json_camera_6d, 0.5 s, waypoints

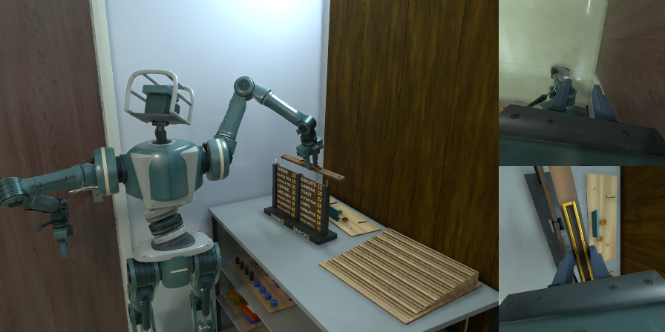R 271 -4 1914, 18 78 60, 79 -48 38, 28. L -761 355 1826, 1 95 32, -32 -30 90, 36. Base. Camera 918, -1 -95 -32
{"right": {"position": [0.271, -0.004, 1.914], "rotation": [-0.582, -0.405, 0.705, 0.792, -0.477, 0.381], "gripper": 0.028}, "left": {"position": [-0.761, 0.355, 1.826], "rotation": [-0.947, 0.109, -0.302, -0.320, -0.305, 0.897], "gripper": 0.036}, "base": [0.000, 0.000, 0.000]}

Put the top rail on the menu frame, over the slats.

{"right": {"position": [0.223, -0.001, 1.888], "rotation": [-0.545, -0.419, 0.726, 0.838, -0.246, 0.487], "gripper": 0.000}, "left": {"position": [-0.761, 0.355, 1.826], "rotation": [-0.947, 0.109, -0.302, -0.321, -0.305, 0.897], "gripper": 0.036}, "base": [0.000, 0.000, 0.000]}
